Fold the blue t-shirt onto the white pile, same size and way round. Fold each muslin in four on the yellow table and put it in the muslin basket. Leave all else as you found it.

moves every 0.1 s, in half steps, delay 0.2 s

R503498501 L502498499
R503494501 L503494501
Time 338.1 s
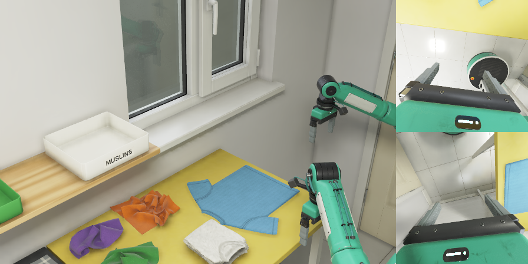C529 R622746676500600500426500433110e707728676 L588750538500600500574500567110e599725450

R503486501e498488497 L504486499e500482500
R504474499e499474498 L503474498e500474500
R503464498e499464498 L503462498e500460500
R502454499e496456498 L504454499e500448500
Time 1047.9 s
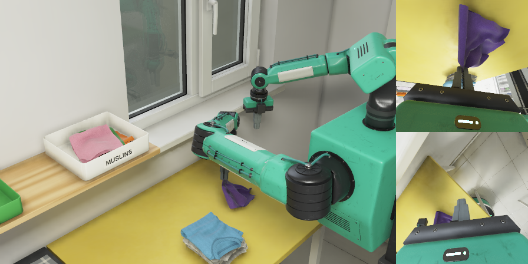C529 R559742688499600500598501521000e648663672 L525761627493581442596489473003e509687571

L513478498493522505500e527472518
L513480498496522505500e525470519
L512482499497520507500e525472515
L511484498496518505500e518486509
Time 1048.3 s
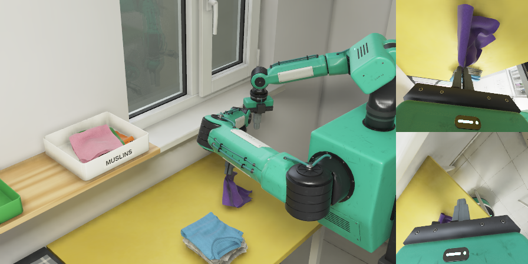C529 R559742688499600500598501521000e648663672 L528756627479578441590492457003e514682575

L509486499498516504500e516490509
L508490497498514504500e512498506
L506488498498514504500e512496506
L505494497498510501500e510496508
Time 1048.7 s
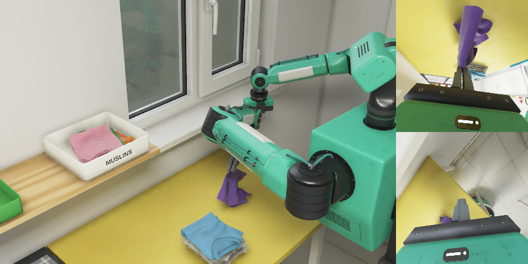C529 R559742688499600500598501521000e648663672 L530753627468576443583494445003e517677577

L499500498500506500500
L492506496
L487510495502502499500
L487516495502502496500
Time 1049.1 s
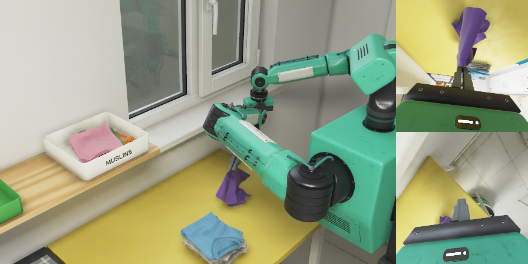C529 R559742688499600500598501521000e648663672 L531752628462574445579495439003e519676578

L485518496502502496500
L484518494502502496500
L484520494504502495500
L484524494504502495500
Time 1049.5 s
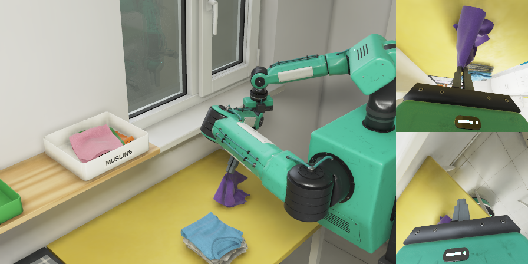C529 R558742688499600500598501521000e648663672 L528755627463576446578494437003e517677577

L481526494504502495500
L481526494504500492500
L482526495506500491500
L484528494506500491500
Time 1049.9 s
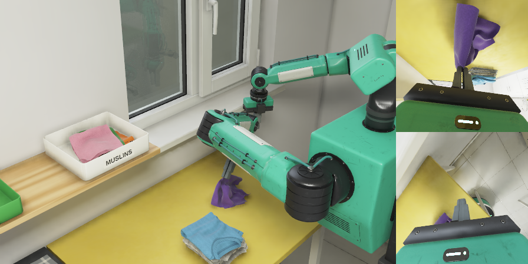C529 R559742688499600500598501521000e648663672 L524761627465578449577492436003e513680575

L483528492504500492500
L484528494504500492500
L485526496504498492500
L484524494504496492500
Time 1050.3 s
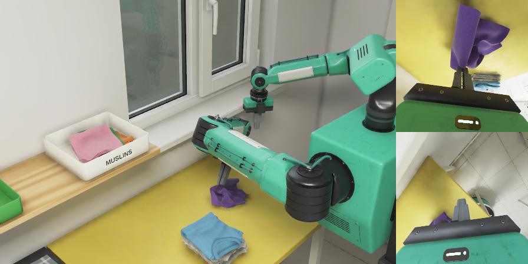C529 R559742688499600500598501521000e648663672 L520767626470582451576490436003e509684572

L484522494504496492500e493514490
L487522495504496492500
L489520495504498492500
L489520495505498494500
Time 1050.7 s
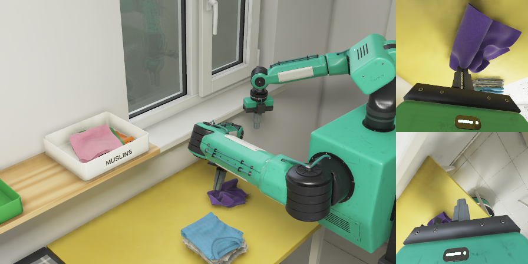C529 R559742688499600500598501521000e648663672 L517773626477585453577487438003e507687569

L491514497504496495500e494522492
L493510497
L495506496502500499500
L499500496502500499500
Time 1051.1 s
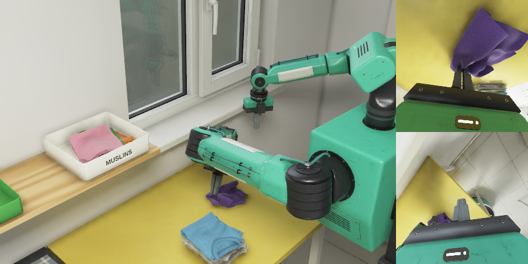C529 R559742688499600500598501521000e648663672 L514777625482588455578485439003e505690567

hold
L501498497
L501498497500500500532
L501498497
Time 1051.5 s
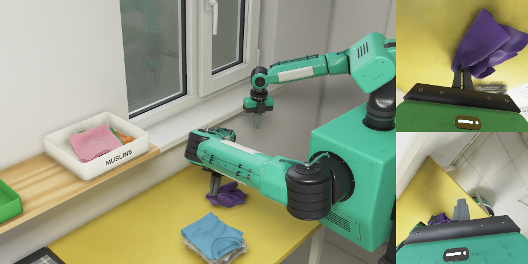C529 R559742688499600500598501521000e648663672 L514778625483588456578484440003e504691566

hold
hold
hold
hold
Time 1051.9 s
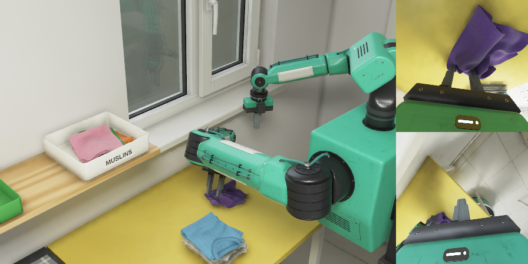C529 R559742688499600500598501521000e648663672 L514778625483588455578484440035e504691566

hold
L501490502
L502484506
L503478508
L504476509
L506472508503500501500
